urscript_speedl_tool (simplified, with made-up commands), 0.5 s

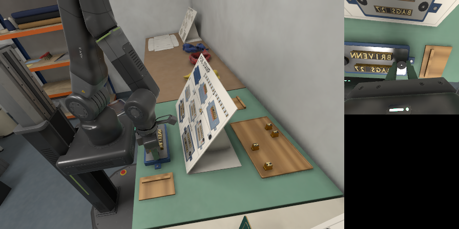R -135 499 401, 0 100 0, 25 0 -97, 25. Base. Camera 541, -9 62 78, 99 14 0

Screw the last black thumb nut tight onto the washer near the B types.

speedl(in_tool([0.000, -0.002, 0.000, 0.01, 0.01, 2.16]), a=5)
rq_move(255)
set_base([0.000, 0.000, 0.000])
